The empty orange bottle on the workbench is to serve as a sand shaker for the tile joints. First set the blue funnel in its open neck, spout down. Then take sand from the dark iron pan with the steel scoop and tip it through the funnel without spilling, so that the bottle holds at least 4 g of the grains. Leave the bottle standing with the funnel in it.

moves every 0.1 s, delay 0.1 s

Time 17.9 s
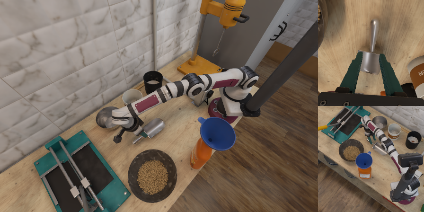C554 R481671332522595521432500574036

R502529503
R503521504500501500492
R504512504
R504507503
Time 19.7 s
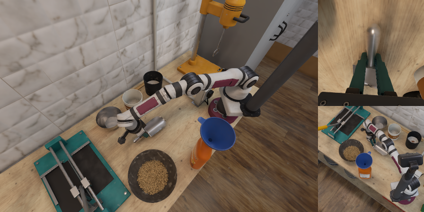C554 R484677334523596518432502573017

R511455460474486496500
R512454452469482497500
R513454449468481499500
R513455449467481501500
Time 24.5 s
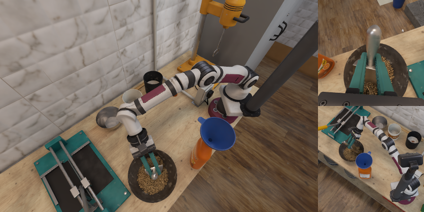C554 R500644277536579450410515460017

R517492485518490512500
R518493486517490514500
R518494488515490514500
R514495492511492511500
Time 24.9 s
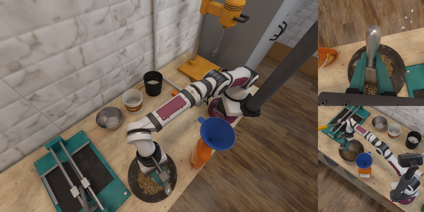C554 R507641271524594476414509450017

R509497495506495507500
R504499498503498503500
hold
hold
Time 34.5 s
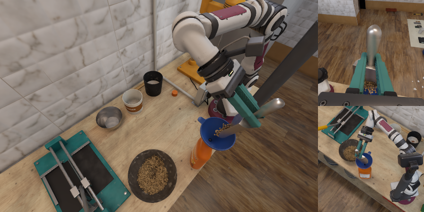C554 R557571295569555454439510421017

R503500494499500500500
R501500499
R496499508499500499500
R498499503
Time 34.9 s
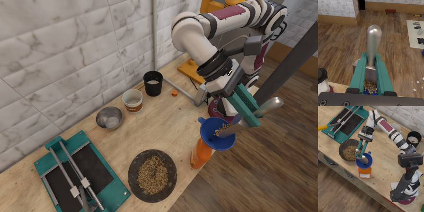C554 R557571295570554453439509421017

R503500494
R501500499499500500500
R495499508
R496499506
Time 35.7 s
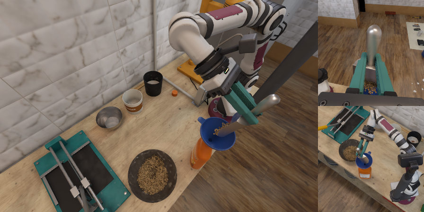C554 R557571295570553452439509421017

hold
hold
hold
hold
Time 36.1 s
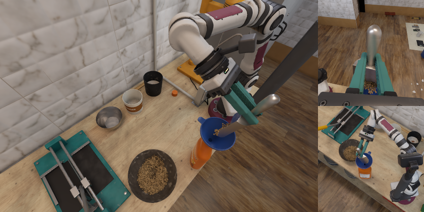C554 R557571295570553452440508421017

hold
hold
hold
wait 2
R498500503
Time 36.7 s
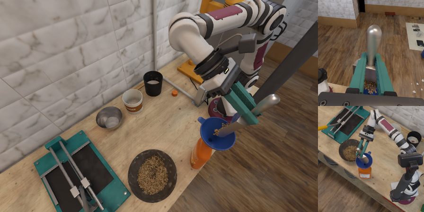C554 R557571295570553452440509421017

R497500505
R500499499
R504499492499501500500
R501500498
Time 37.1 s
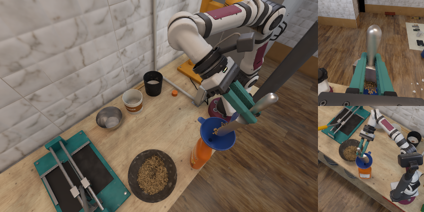C554 R557571295570552452439508421017

R496500508
R498499503500500499500
R504499493500500499500
R501500498
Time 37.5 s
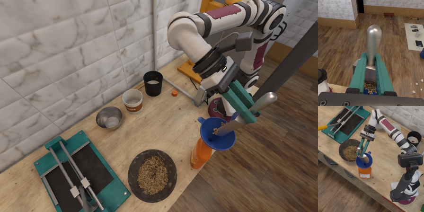C554 R557570295570552451439508421017

R495500508499501500500
R498499503
R504499493
R501500498500500500500
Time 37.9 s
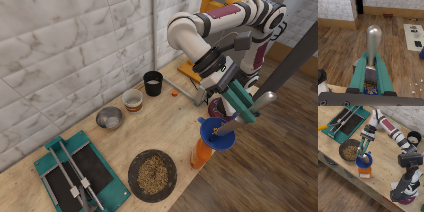C554 R557570295570551450438508422017

R495500508499501499500
R498499503
R503500494
R501500498500500500500
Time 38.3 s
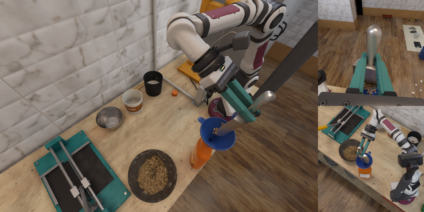C554 R556570295570550449438508422017

R496499508499501500500
R498499503499501500500
R503500494
R501500498
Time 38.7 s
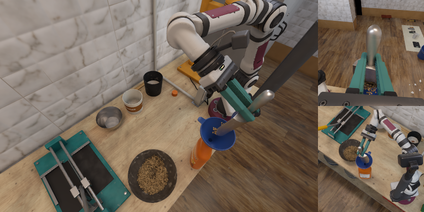C554 R556570296570550448437507423017

R496500508499501499500
R498500503
R503499493
R501500498500500500500
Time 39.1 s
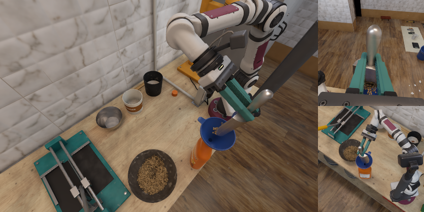C554 R556570296569549447436507423017

R496500508499501500500
R498499503
R503500494
R501500499500500500500
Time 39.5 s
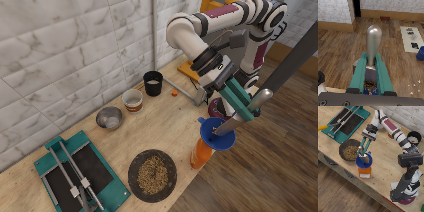C554 R556570296569548446436506423017

R496499508499501499500
R498499502
R503500493
R501500498
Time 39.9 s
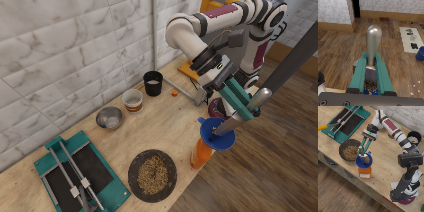C554 R555570296569547446436506424017

R496500508499501500500
R498499503
R503500494
R501500499500500499500
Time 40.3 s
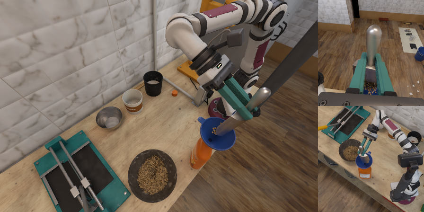C554 R555570297569547445435506424017

R496500508499501499500
R498499503
R503499493
R501500498500500500500
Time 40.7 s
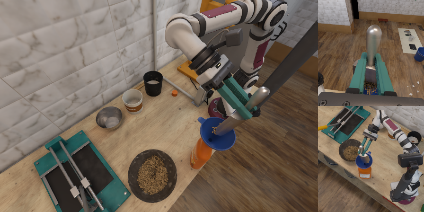C554 R555570298569546444434506425017

R496500508499501500500
R498500503
R503499493
R501499499499500499500
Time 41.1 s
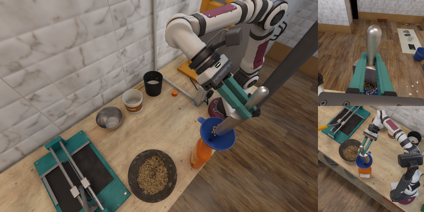C554 R555570297568546443434505425017

R496500509499501499500
R497500506
R501500498
hold
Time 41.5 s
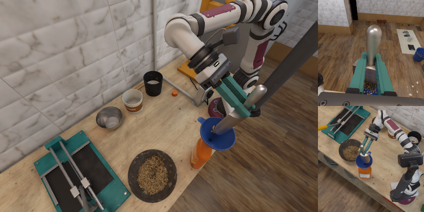C554 R554570299568545442433505425017

R500499498499501500500
hold
R500500500500500500500
hold
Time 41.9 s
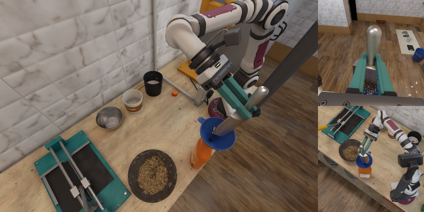C554 R554570298568544441433505426017

hold
hold
R498500504
R497500506
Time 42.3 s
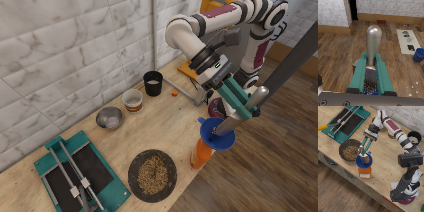C554 R554570298568544442433505426017

R501499499
R504499491
R501500498499500500500
R496500508
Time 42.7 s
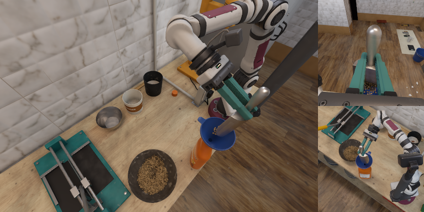C554 R554570298568544442433504426017

R499499502
R503500493500500500500
R501500498
R497499508
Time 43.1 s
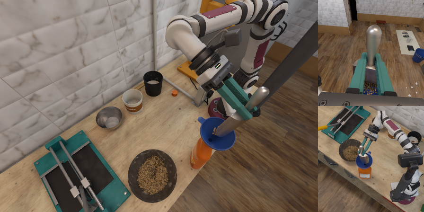C554 R554570298568544441433504426017

R499499502500501499500
R503500493
R501500498
R496500508
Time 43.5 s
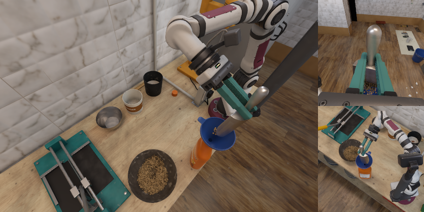C554 R554570298568543441432505426017

R498500503499501500500
R503500493
R501500498
R497500508
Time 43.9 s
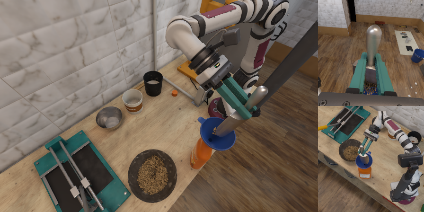C554 R554570298567543440432504427017

R499500503
R503499493
R500499498
R496500507
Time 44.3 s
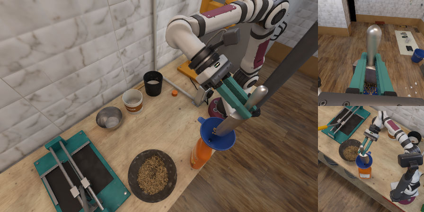C554 R554570298567543440432504427017

R499500502
R503500493499500500500
R501500499
R497500508
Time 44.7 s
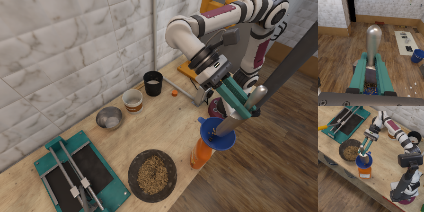C554 R554570299567542439432503427017

R499499502
R503499493
R500500498500501499500
R496500508
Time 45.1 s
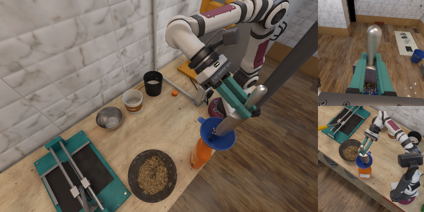C554 R554570298567542439432504427017

R499500503
R503500493
R501500498499500500500
R497499508
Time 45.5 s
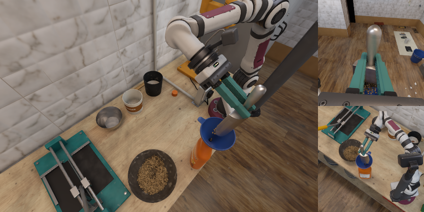C554 R554570299567541438431504428017

R499499503
R503500493
R501500498
R496500508
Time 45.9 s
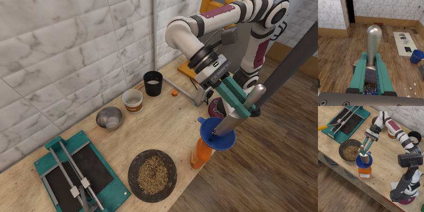C554 R554570299567541438431503428017

R497500506
R501500498
R502499496500500500500
R501499498
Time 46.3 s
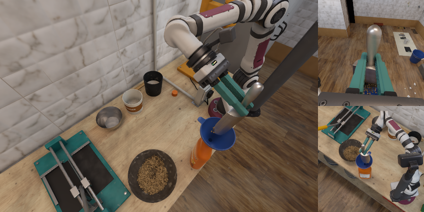C554 R553570300567541438431503428017

hold
hold
hold
hold
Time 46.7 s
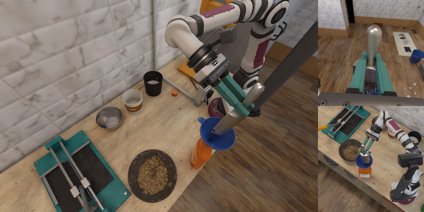C554 R553570300567541438431503428017

hold
hold
hold
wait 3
R501499498501501501500
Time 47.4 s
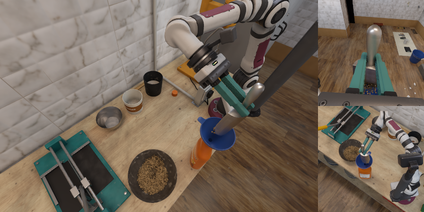C554 R553570300567541438431503428017

R503498494504502502500
R504497489509504503500
R504496483514507504500
R500497476517511505500
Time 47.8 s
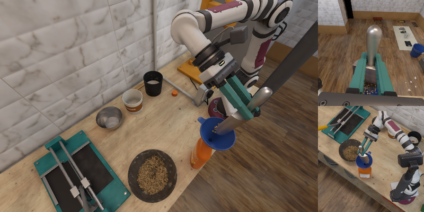C554 R555569296563549440428507431017

R493498470517516506500
R478502468513520505500
R464505469509521503500
R454508473506520501500
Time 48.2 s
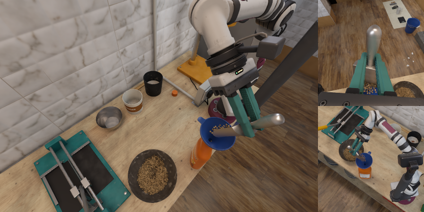C554 R549569284545567440414515452017

R449510477505519501500
R446513481503517501500
R446517483501514501500
R451526487498508501500
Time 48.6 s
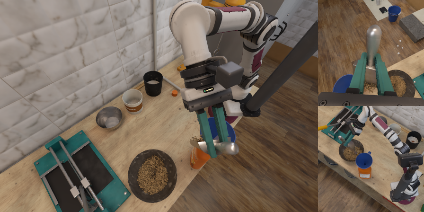C554 R529574275529571436405517476017

R456536490496503501500
R463545493495501501500
R469550495494499501500
R472552497493499501500
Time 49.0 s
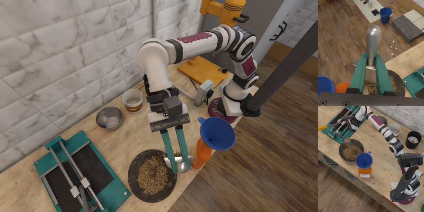C554 R512590270526568431404515479017

R472552498492499500500
R468547501490501497500
R464541506486503494500
R463533513481506490500
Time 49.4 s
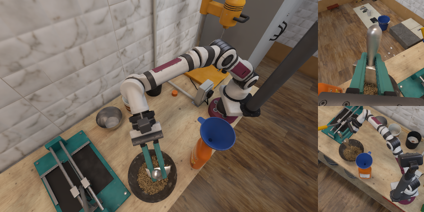C554 R499610269528557423404515476017

R464528519478508486500
R467524523476510484500
R472521526475511484500
R480521527475510486500
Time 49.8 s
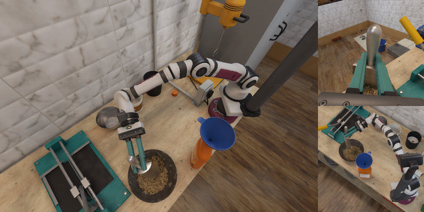C554 R484622279525518405406529481016

R486521527475508489500
R490518525476506492500
R493514523479504495500
R496509517485503497500
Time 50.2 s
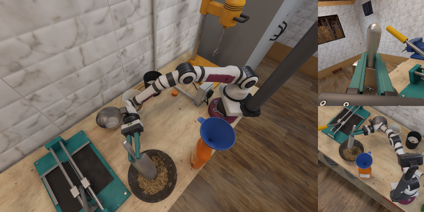C554 R479630290516482403409534478016

R499506511491502498500
R500503505496501499500
hold
hold
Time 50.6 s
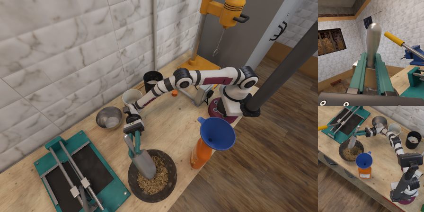C554 R479631292514474405409534477016

hold
hold
hold
R502496496501499502500
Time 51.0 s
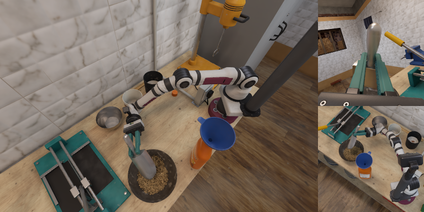C554 R479631292514474404409534477016

R504490490503498504500
R506482481507496508500
R510476474512494511500
R514472468520491513500
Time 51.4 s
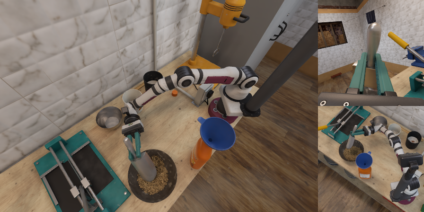C554 R481626287520482404407528475016

R516474469527490513500
R514485481533492508500
R510501497535496501500
R505518514536501493500
